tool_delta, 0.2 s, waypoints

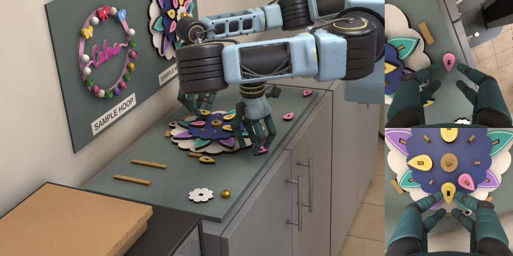R -42 676 1512, 0 100 0, -76 0 -64, 18, tips 18 -17 132, 19 17 131, -19 12 130, -19 -13 130. L 94 697 1314, 0 100 0, 62 0 -79, 29, tips 18 22 131, 19 -23 131, -19 -23 131, -19 22 131. Base. Camera 747, -4 44 90, 100 9 0

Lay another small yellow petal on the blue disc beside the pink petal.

R501502500499500501485t500503499i500496499m500501500r500500500 L501500500500500500499i500500500m500500500r500501500 B500500500
